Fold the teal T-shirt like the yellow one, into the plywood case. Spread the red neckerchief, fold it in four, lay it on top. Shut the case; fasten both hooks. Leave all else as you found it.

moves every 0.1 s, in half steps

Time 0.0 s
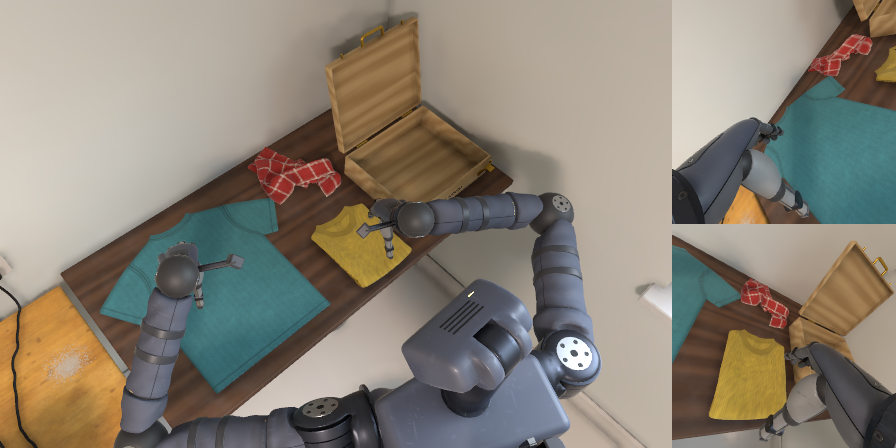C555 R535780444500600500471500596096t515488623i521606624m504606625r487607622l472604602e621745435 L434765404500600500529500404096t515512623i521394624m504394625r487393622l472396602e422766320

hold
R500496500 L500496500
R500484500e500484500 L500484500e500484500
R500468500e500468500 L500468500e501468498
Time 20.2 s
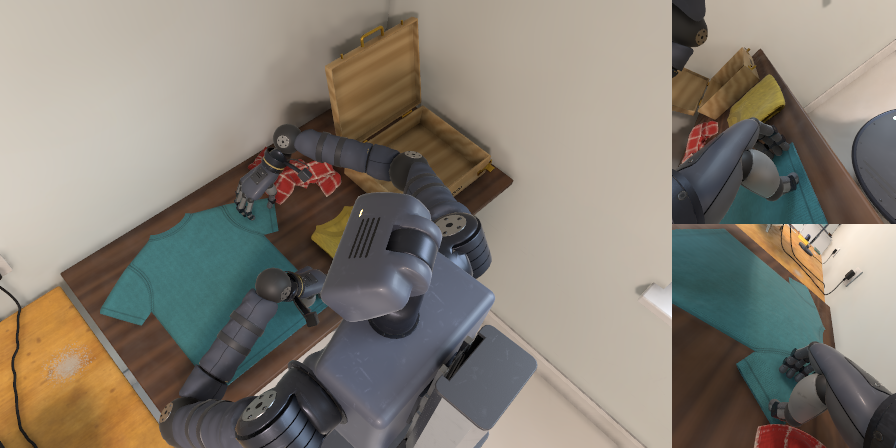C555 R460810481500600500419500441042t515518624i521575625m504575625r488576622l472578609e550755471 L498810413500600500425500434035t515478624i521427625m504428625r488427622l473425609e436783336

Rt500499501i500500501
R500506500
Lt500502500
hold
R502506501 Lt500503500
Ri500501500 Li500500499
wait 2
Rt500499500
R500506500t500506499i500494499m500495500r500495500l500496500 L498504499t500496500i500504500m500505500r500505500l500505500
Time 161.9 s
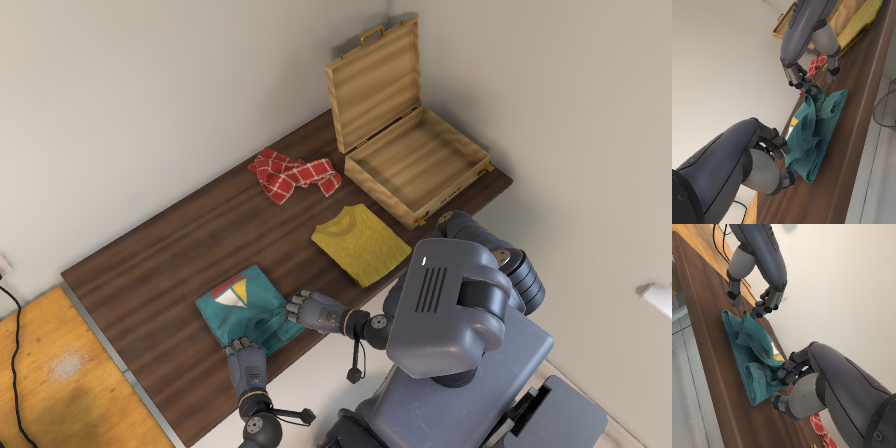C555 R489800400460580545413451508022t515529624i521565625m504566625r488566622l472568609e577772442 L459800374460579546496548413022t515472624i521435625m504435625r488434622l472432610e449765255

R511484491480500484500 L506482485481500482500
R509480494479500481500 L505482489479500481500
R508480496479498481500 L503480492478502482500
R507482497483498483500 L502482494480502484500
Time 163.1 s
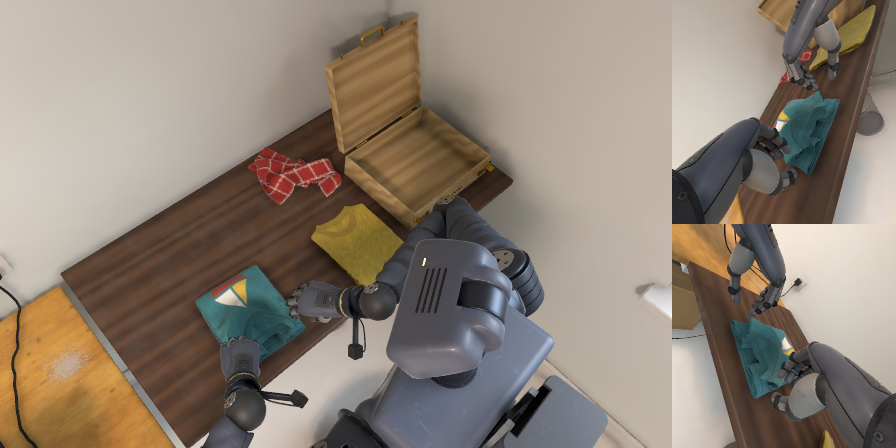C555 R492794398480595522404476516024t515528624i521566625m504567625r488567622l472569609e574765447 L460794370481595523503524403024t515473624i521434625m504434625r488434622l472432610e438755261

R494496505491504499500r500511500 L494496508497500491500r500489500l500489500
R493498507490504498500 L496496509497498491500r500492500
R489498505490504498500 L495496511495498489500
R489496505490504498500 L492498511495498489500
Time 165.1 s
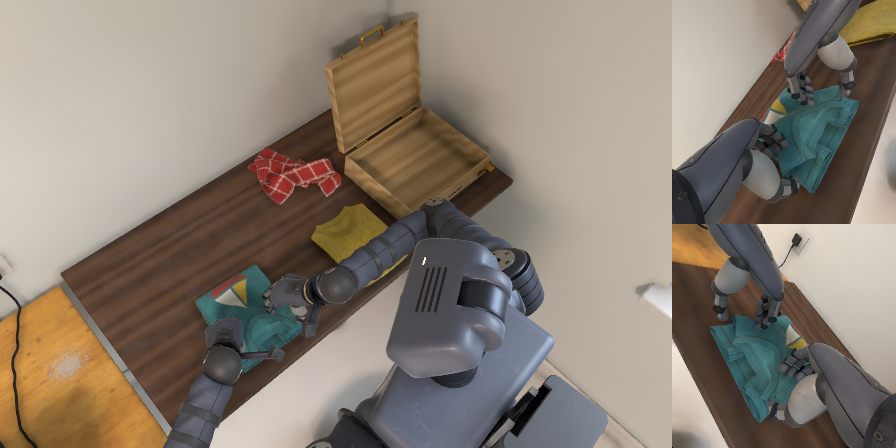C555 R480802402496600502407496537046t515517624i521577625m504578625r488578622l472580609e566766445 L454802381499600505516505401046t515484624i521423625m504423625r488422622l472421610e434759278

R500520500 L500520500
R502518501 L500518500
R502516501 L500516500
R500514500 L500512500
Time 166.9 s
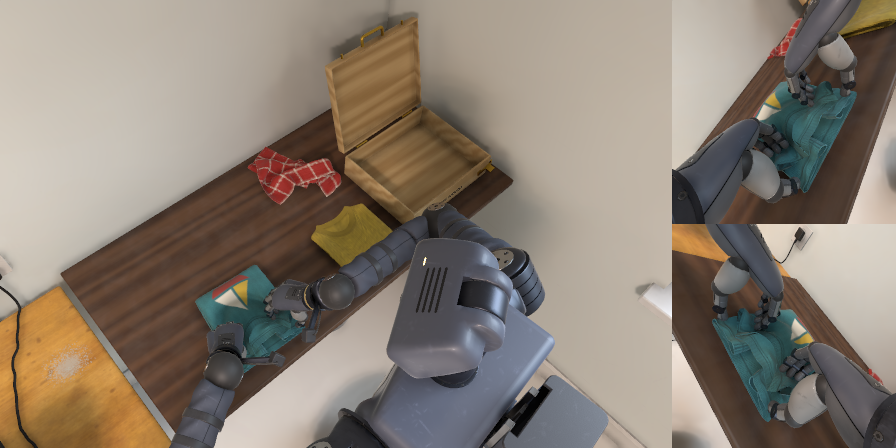C555 R480808402496600502407495537046t515516624i521578626m504577625r488578622l472580609e568768444 L454808382499600506516506401046t515484624i521423625m504423625r488422622l472421610e435761277

L500506500
R500504500
R500506500 L500506500
Ri501500499 L500506500
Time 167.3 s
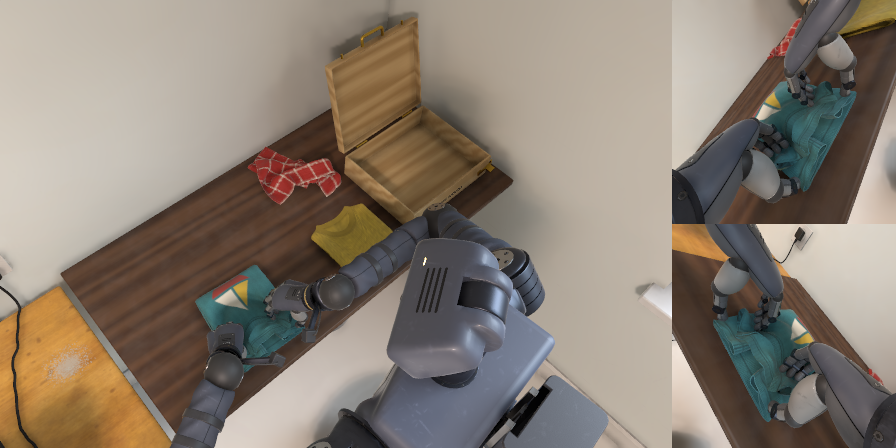C555 R480808402495600502407495537046t515516624i521577626m504577625r488578622l472580609e568768444 L454808382499600506516506401046t515484624i521423625m504423625r488422622l472421610e436761277

L500506500
R500506500 L500508500m500499501
hold
Rm500502500
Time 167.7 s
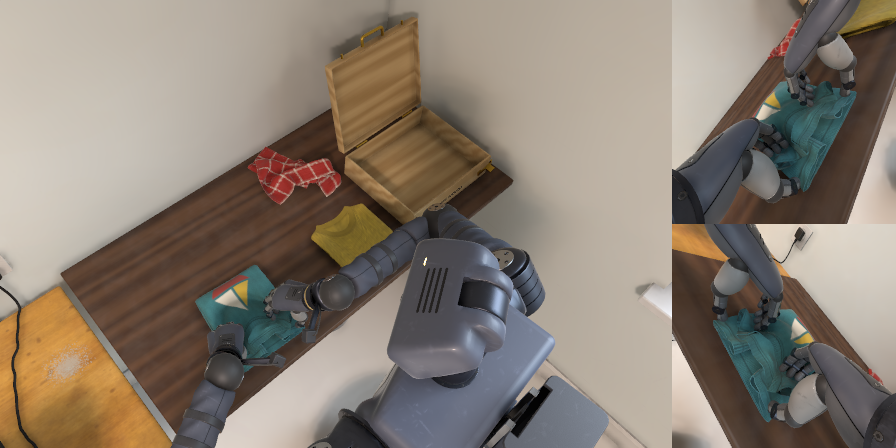C555 R480808402495600502407495537046t515516624i521577625m504577625r488578622l472580609e568768444 L454809382499600506516506401046t515484624i521423625m504423625r488422622l472421610e436762277

R500506500i499500500
R500508500 L500508500m500498501
hold
Rm500502501
hold
hold
Rt500500501m500502502
Ri500499501 Lm500497501
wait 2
Rm500503501 Lm501497501
hold
Rt500506500i500493500m500496501r500495500l500495500 Lt500495500i500505500m500504500r500505500l500504500
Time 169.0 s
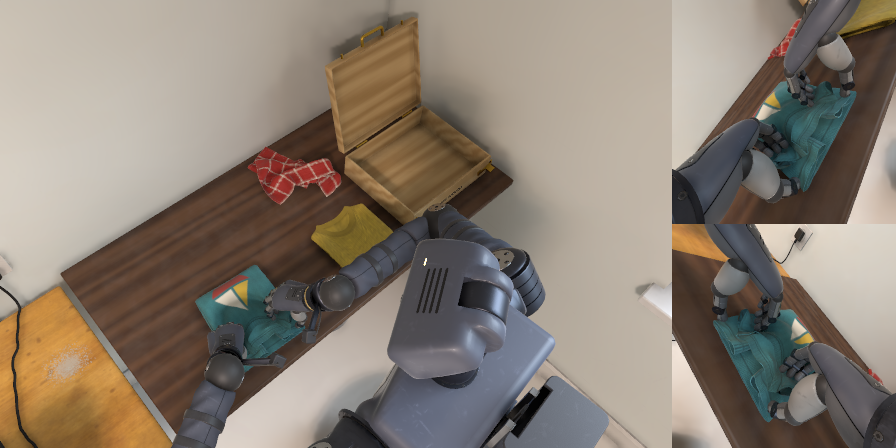C555 R480808402495600502407494537045t515517625i521577626m504577625r488578622l472580609e568768444 L454809382499600506516507401046t515484624i521423625m504423625r488422622l472421610e436762277

R498508503m500495500 L498508503m500505500
R495506504t500506499i500492499m500495500r500495500l500495500 L497508505t500495500i500505500r500505500
R497508505t500506499i500491499m500494500r500495500l500495500 L497508505t500495500i500505500m500505500r500505500l500504500
R497508505t500505499r500495500l500495500 L497508505i500505500m500505500r500505500l500504500
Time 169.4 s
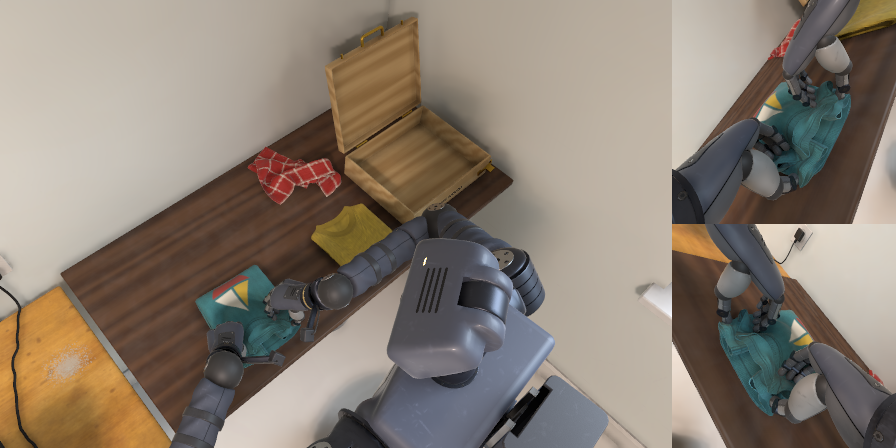C555 R479808403495600502407494537031t515524624i521568626m504570625r488571622l472573609e568768444 L454809383499600507515507401035t515478625i521428625m504429625r488429622l472426610e436762278

R497508505i500494500m500495500r500495500l500495500 L497508505t500496500i500505500r500505500l501504500
R497508505t500503500i500494500m500495500r500495500l500495500 L495508504t500495500i500505500m500504501r500505500l501505500
R497508505t500503500i500494499r500495500l500495500 L495510504t500495500i500505500m500504501r500505500l500505500
R497508505i500493499m500496500r500495500l500495500 L495510504t500495500i500505500m500504501r500505500l500505500
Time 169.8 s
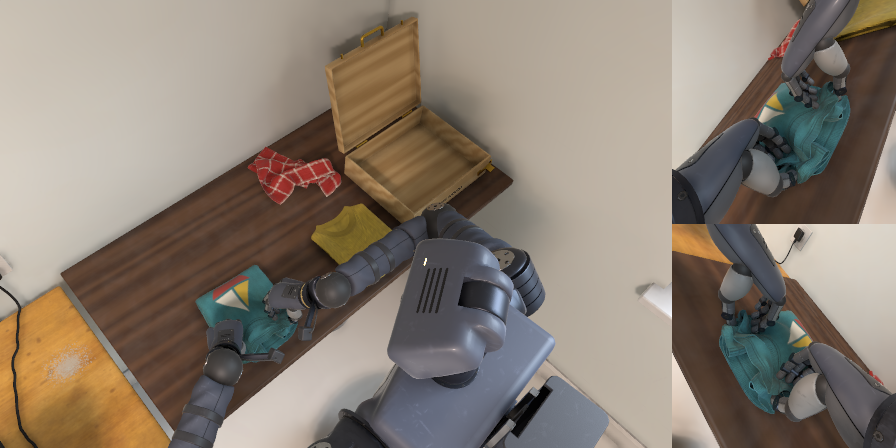C555 R478808404495600502407494537022t515527624i521563625m504565625r488565622l472566609e567768444 L454809384499600507515507401024t515473625i521434625m504434625r488435622l472432610e436762279

R495510507t500504501i500494500m500496501r500495500l500495500 L495508504t500495500i500505500m500504500r500505500l500506500
R495510507t500504500r500495500l500495500 L495508504496498499500t500495500i500505500m500505500r500505500l500506500
R495508507t500505500i500495500m500497501r500495500l500495500 L495510504t500495500i500505500r500505500l500506500
R497510508t499507499i500493499m500496500r500495500l500495500 L493510503t500494500i500506500m500504501r500506500l500506500
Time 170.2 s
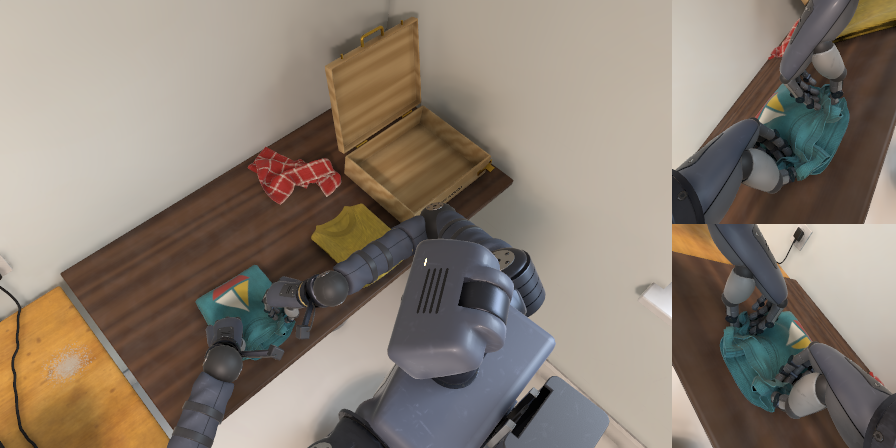C555 R477808404495600502407495537014t516530625i521557626m504560625r488559622l472560609e567768444 L453808386499600506516506401015t516469625i521439626m504439625r488441622l472439610e435763281

R497510508m500496501r500494500l501494500 L492508504t499493500i500506500m500504501r500506500l500506500
R497510508t499506500i500494500m500496501r500494500l501494500 L492510504t499493499i500506499m500504500r500506500l500506500
Rt499502500i500494500m500496501r500494500l500494500 L494510501t499492499i499507499m500505500r500506500l500506500
R499510504i500493499m500495500r500494499l500495500 Lt500491499i499507500m500505500r500506500l500506499
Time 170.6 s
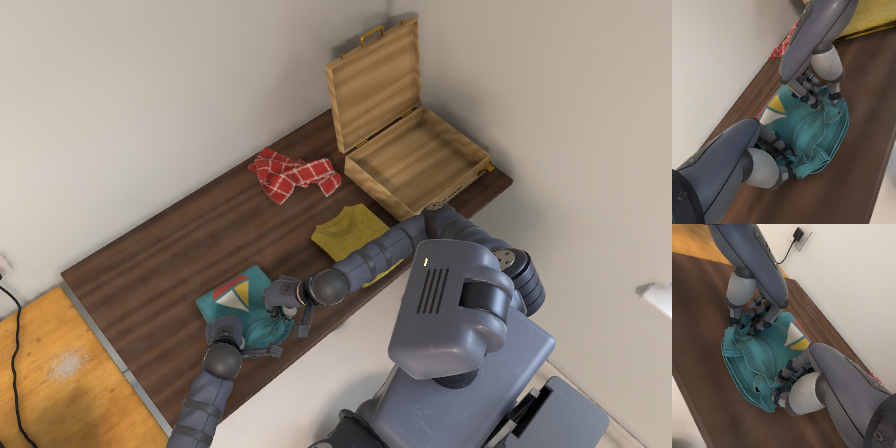C555 R476808405495600502407495537009t515530626i522552626m504556625r488552622l472553609e566768444 L453808386499600506516506401007t515466626i521443626m504443626r487448622l472447610e435763282

Ri500494498m500495500r500494499l500495500 Lt500496499m500505500r500506499l501505499
Rm500495500 Lt501487496i499507497m500504498r500502499l501502500
Rt500515496i499494498m500498499 L494510498t502470488i499515493m500508496r500502500l500501500
Rt502531490i498488495m500495497 Lt505458479i498522489m500511494r500501500l500501500
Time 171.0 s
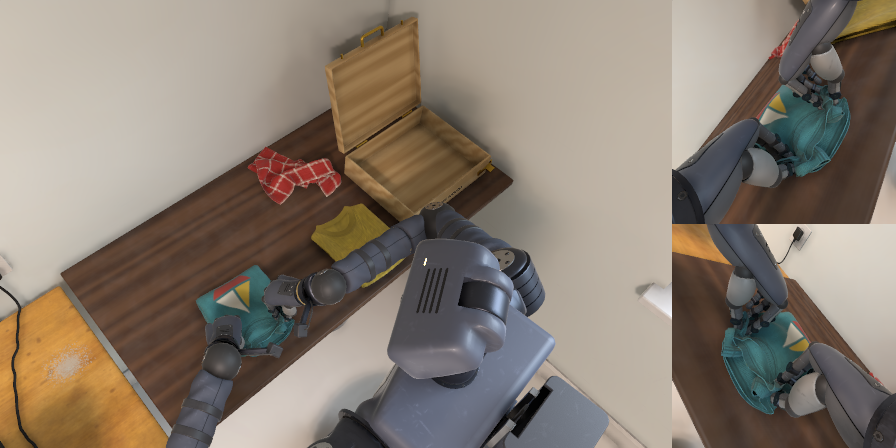C555 R476808405495600502407495537006t516529626i522549625m504552625r488548622l472549609e566768444 L453808386499600506516506401002t516463625i521445626m504445625r487452622l472450609e435763282

Rt504543481i497481491m500491495 L497508498t505456477i498524489m501512495
Rt505544478i496478489m501491495
Rt505544478i496477488m501491496
hold
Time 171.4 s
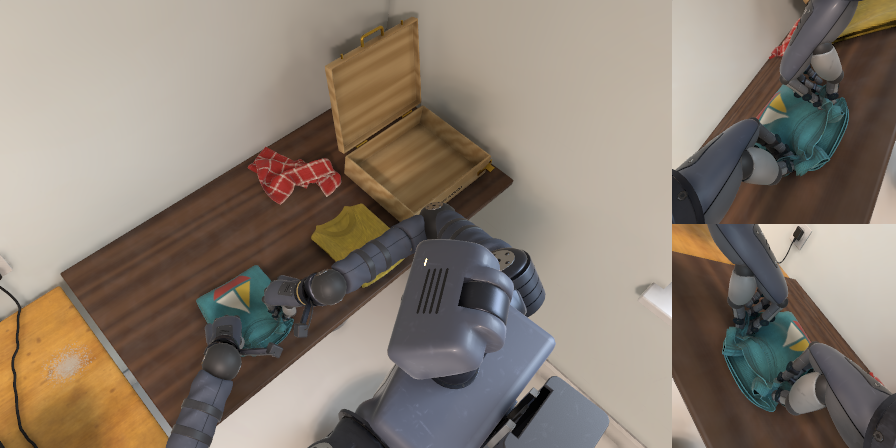C555 R476808405495600502407495537002t516533625i521550626m505550624r488548622l472549609e566768444 L453808386499600505516506401000t516460625i521445627m506445625r487453622l472451609e435763282

Lm499512494
hold
Ri497475487
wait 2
Rm500491495
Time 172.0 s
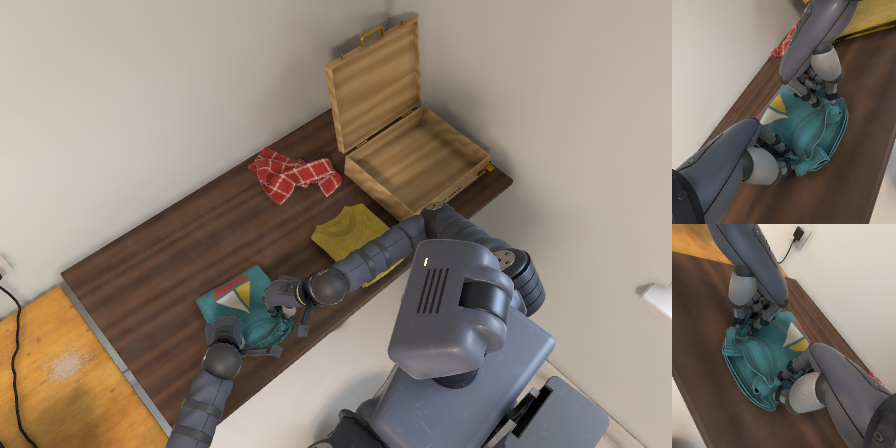C555 R476808405495600502407495537002t516534625i522551626m505550624r488548622l472549609e566768444 L453808386499600505516505401000t515460625i521445627m503445625r487453622l472451609e435763282

hold
R500508503
R500504503 L496504499
R500500503 L496500499
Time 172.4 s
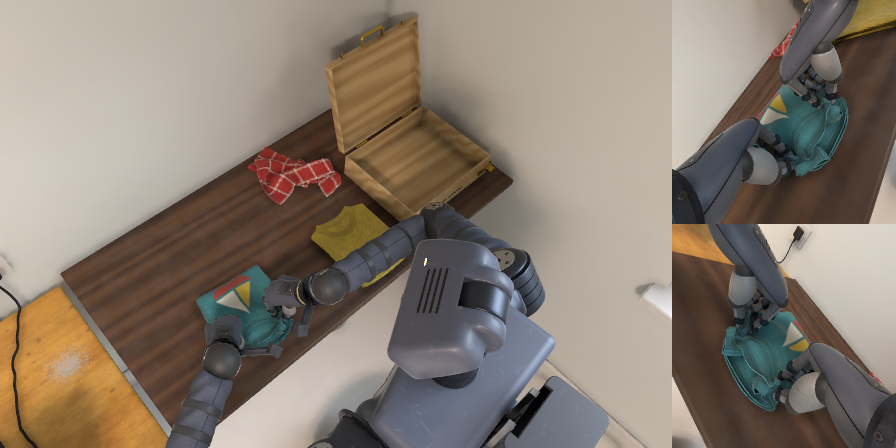C555 R476808405496600502407495537002t516534625i522551626m503550624r488548622l472549609e566767444 L453808386499600505516505401000t515460625i521445627m503445625r487453622l472451609e435762282

R499494504 L494492501
R499486504 L496486502500500500500
R500482503 L497482500
R499480502 L497480500
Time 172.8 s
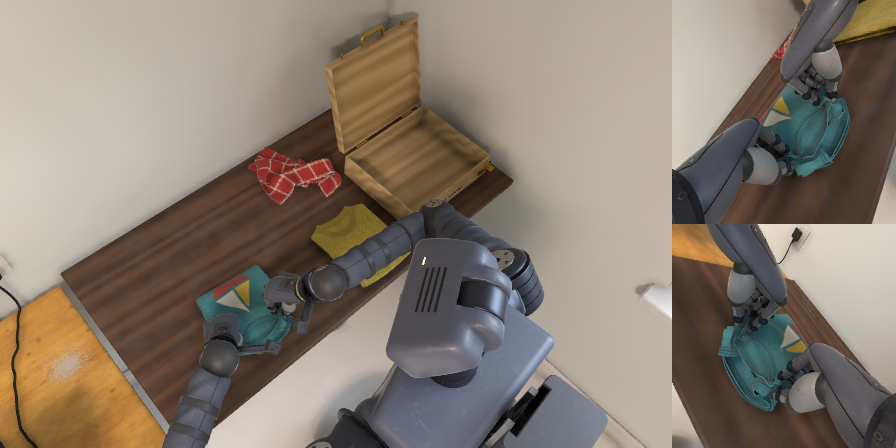C555 R476805406496600502407496537001t516535625i522552626m503550624r488548621l472549609e566766445 L452805386500600505516505401000t516460625i521444627m503446625r487453622l472451609e434761282

R499480502 L497478500
R499480502 L499480502
R500484500 L499484502
R500486500 L499486502
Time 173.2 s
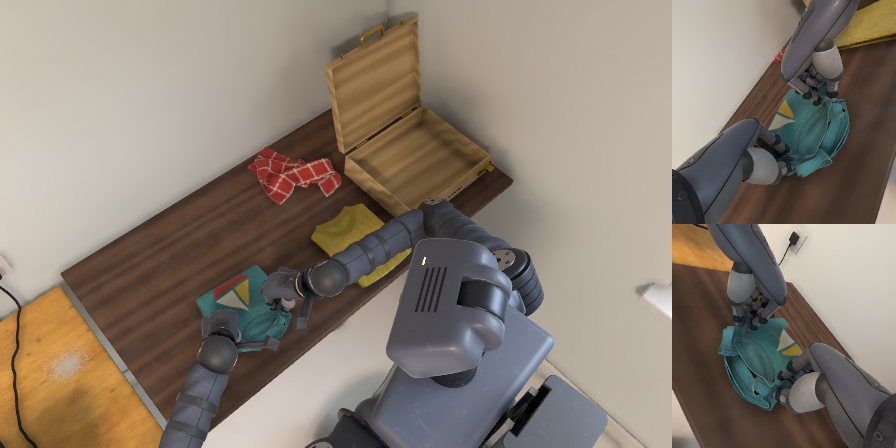C555 R476801406496600502407495537001t516535625i522551626m503550624r488548621l472549609e565765446 L452801387499600505516505401000t516460625i521444627m503446625r487453622l472451609e433760283

hold
R500496500 L500496500
hold
hold
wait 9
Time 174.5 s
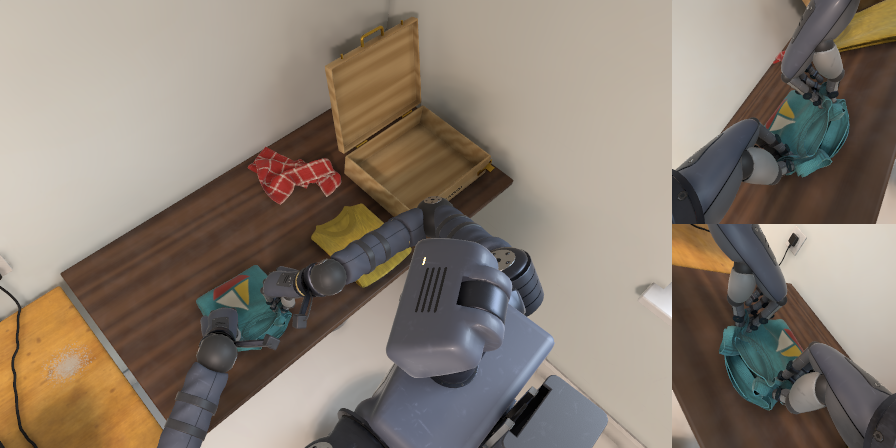C555 R476800406496600502407495537001t516535625i522552626m503550624r488548621l472549609e564765446 L452800387500600505516505401000t516460625i521444627m503446625r487453622l472451609e433759283

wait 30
R499492502 L499492502
R497482505 L495482504
R495476507 L494476505
R494474508 L494474505
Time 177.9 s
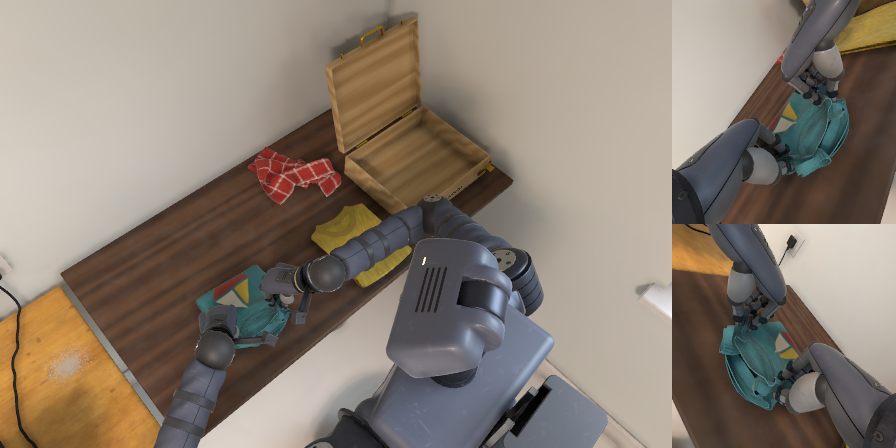C555 R475797407496600502407495537001t516535625i522551626m503550624r488548621l472549609e563763446 L451797387500600505516505401000t516460625i521444627m503446625r487453622l472451609e432758284

R493472507 L493472510
R492470509 L493470510
R490468510 L490468510
R492466511e488476511 L490466510
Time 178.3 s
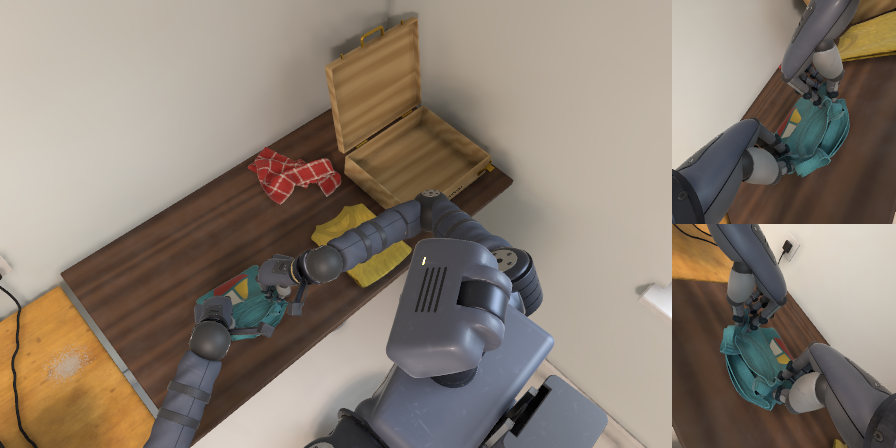C555 R473790409496600502407496537001t516535625i522551626m503550624r488548621l472549609e561760448 L449790389500600505516505401000t516460625i521444627m503446625r487453622l472451609e431756286

R491464513 L489464512
R488464514 L488464514
R487464515 L487462515
R487464515 L487464515
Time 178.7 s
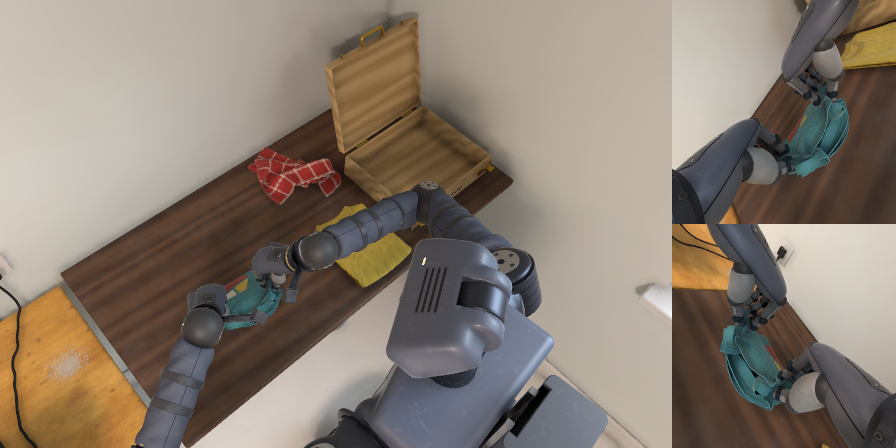C555 R471782412496600502407496537001t516535625i522551626m503550624r488548621l472549609e559755450 L446782392500600505516505401000t516460625i521444627m503446625r487453622l472451609e429753290

R485462519 L485464519
R484462520 L482462522
R481464521 L481462521
R480464522 L481464521
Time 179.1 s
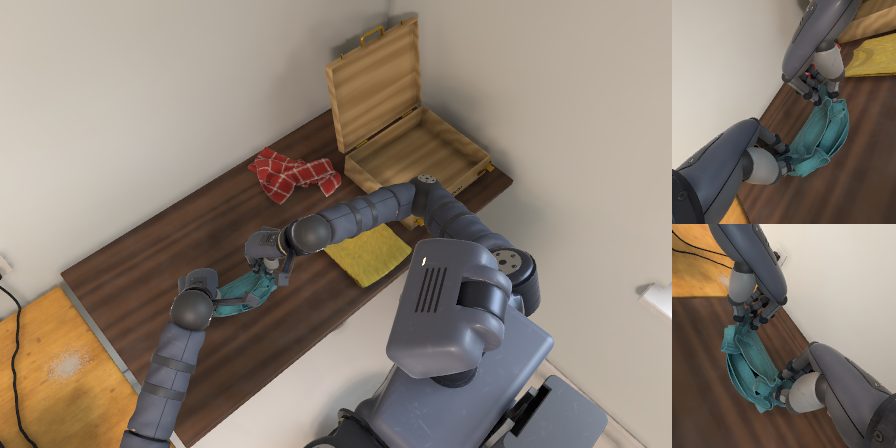C555 R467774416496600502407496537001t516535625i522551626m503550624r488548621l472549609e556751451 L443774397500600505516505401000t516460625i521444627m503446625r487453622l472451609e427750295

R481462521 L481464523
R484462520 L482464522
R486462520 L485462519
R487462515 L487460515e493474517
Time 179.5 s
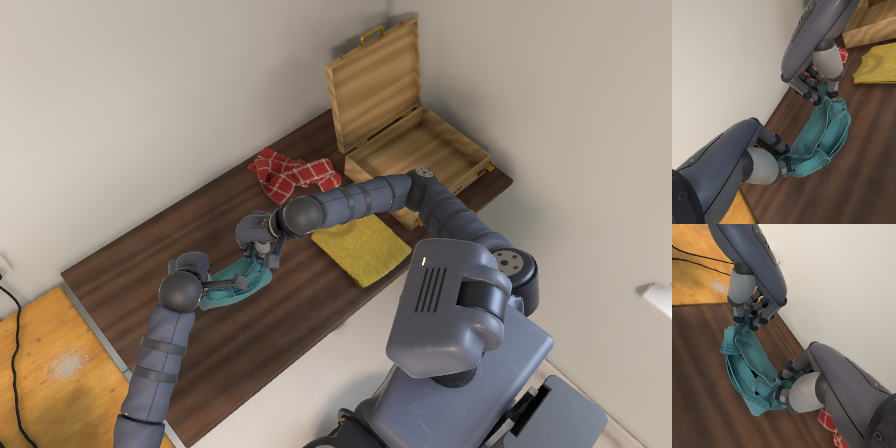C555 R463766421496600502407496537001t516535625i522551626m503550624r488548621l472549609e553746451 L439766401500600505516505401000t516460625i521444627m503446625r487453622l472451609e426746301

R489462512 L490462510
R492460509 L493462507
R494460508 L493460507
R495462507 L493460507
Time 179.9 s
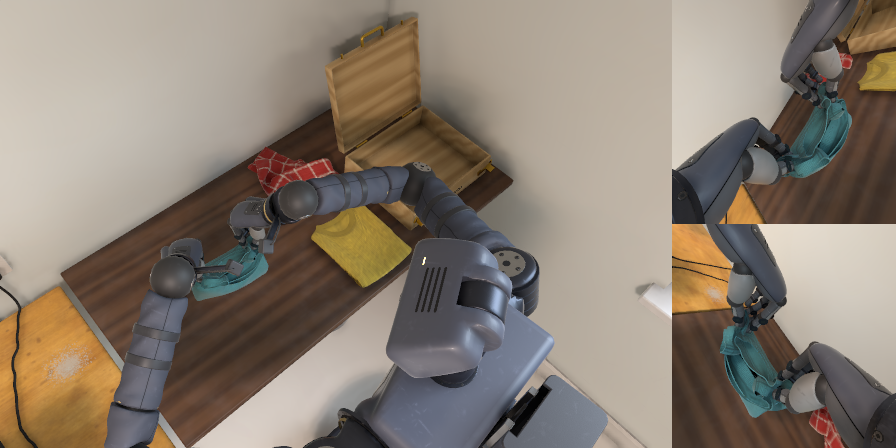C555 R461757423496600502407496537001t516535625i522551626m503550624r488548621l472549609e550742452 L437757404500600505516505401000t516460625i521444627m503446625r487453622l472451609e425741305

R495462507 L495462507
R495462507 L495462507
R497464505e492472504 L495466504
R496466502 L498466503
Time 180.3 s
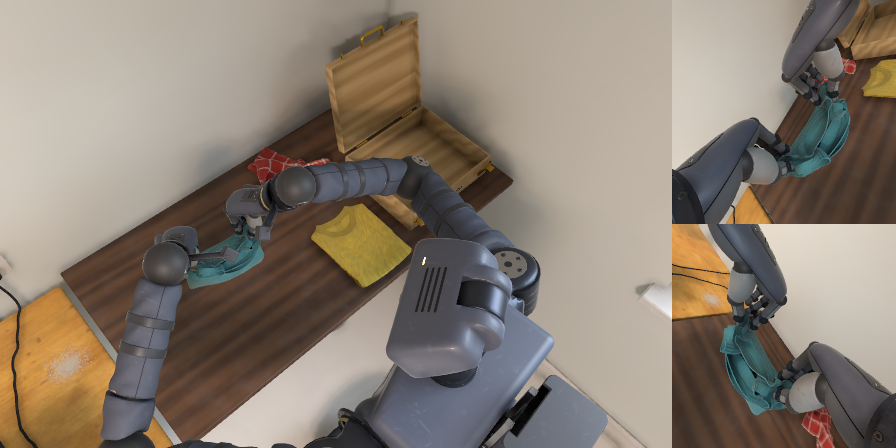C555 R460749424496600502407496537001t516535625i522551626m503550624r488548621l472549609e548736452 L435749405500600505516505401000t516460625i521444627m503446625r487453622l472451609e424737308

R498468503 L499468502
R499470502 L499470502
R500474500 L499474502
R500478500 L500478500
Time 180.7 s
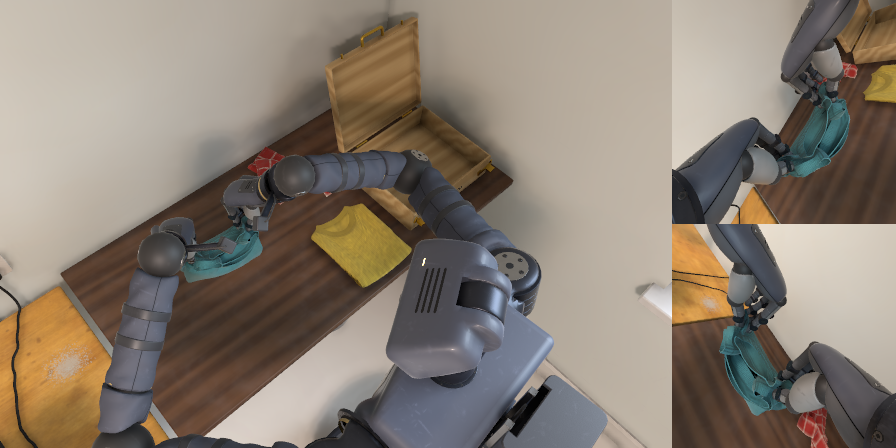C555 R459743425496600502407496537001t516535625i522551626m503550624r488548621l472549609e546733452 L435743405500600505516505401000t516460625i521444627m503446625r487453622l472451609e424734310

R500486500 L500486500
hold
hold
hold
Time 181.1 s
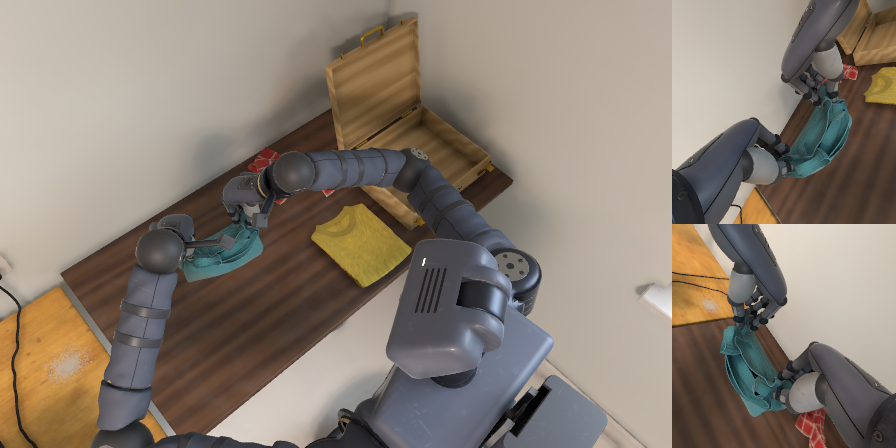C555 R459741425496600502407496537001t516535625i522551626m503550624r488548621l472549609e545732452 L435741405500600505516505401000t516460625i521444627m503446625r487453622l472451609e424733311

hold
hold
hold
hold
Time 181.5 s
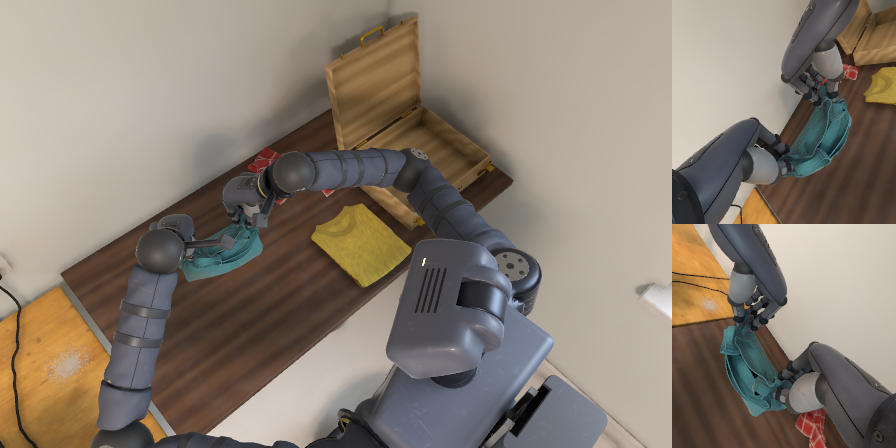C555 R459741425496600502407495537001t516535625i522552626m503550624r488548621l472549609e545732452 L435741405500600505516505401000t516460625i521444627m503446625r487453622l472451609e424733311

hold
hold
hold
hold
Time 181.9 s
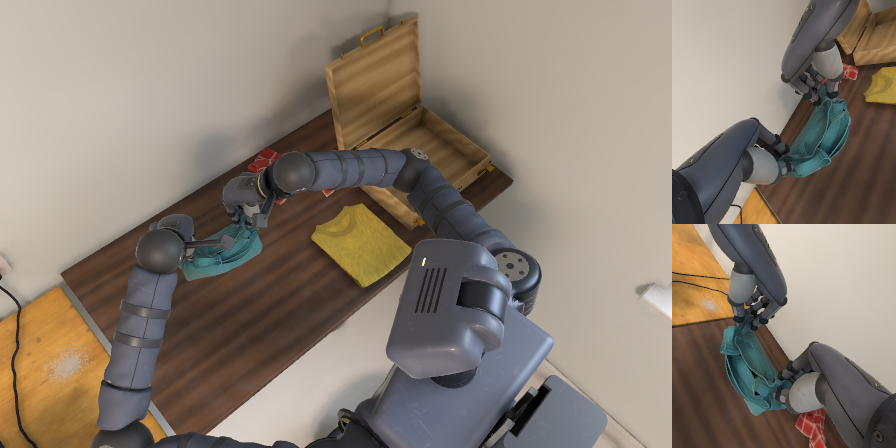C555 R459741425496600502407496537001t516535625i522552626m503550624r488548621l472549609e545732452 L435741405500600505516505401000t516460625i521444627m503446625r487453622l472451609e424733311

B500500498
B500500492
B500500482
B500500471
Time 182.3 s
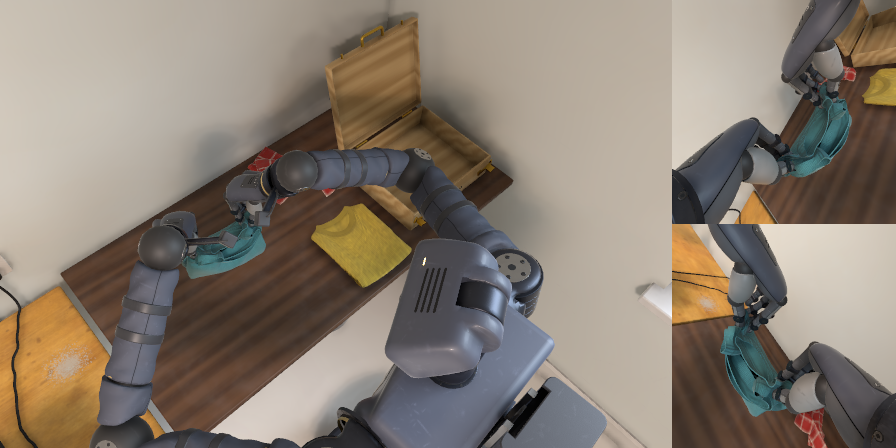C555 R462741427496600502408496539001t515535625i522551626m503550624r488548621l472549609e549732452 L437741408500600505514505401000t516460625i521444627m503446625r487453622l472451609e424733314

R505500503 L503500502 B500500461
B500500453
L503500502 B500500445
B500500438
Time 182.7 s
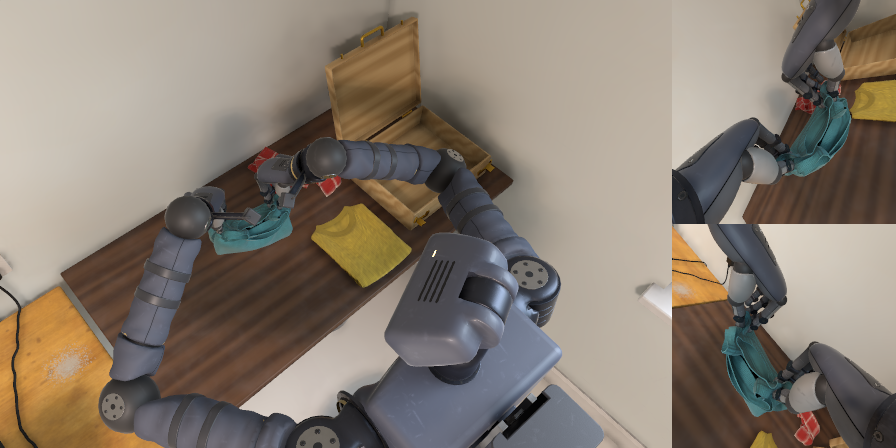C555 R477741439496600502414496552001t515535625i522551626m503550624r488548621l472549609e567732452 L450741424500600505500505400000t516459625i521444627m503447625r487453622l472451609e423733333

R502500501 Li497526488 B500500432
L502498501 B500500427
B500500423
R503498500 B500500422
